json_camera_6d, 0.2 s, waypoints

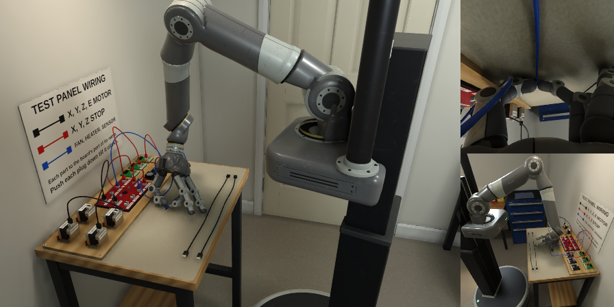R -205 171 1183, -13 99 -6, 89 8 -45, 0, tips 0 -13 158, 30 117 163, 0 10 160, -30 112 167. Base. Camera 694, -1 -89 -45
{"arm": {"position": [-0.205, 0.171, 1.183], "rotation": [0.442, 0.113, 0.890, 0.888, 0.085, -0.452], "gripper": 0.000, "thumb": [0.000, -0.013, 0.158], "index": [0.030, 0.117, 0.163], "middle": [0.000, 0.010, 0.160], "ring": [-0.030, 0.112, 0.167]}, "base": [0.000, 0.000, 0.000]}

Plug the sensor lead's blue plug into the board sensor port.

{"arm": {"position": [-0.205, 0.170, 1.182], "rotation": [0.441, 0.115, 0.890, 0.888, 0.086, -0.451], "gripper": 0.000, "thumb": [0.000, -0.010, 0.157], "index": [0.030, 0.115, 0.165], "middle": [0.000, 0.005, 0.157], "ring": [-0.030, 0.111, 0.167]}, "base": [0.000, 0.000, 0.000]}
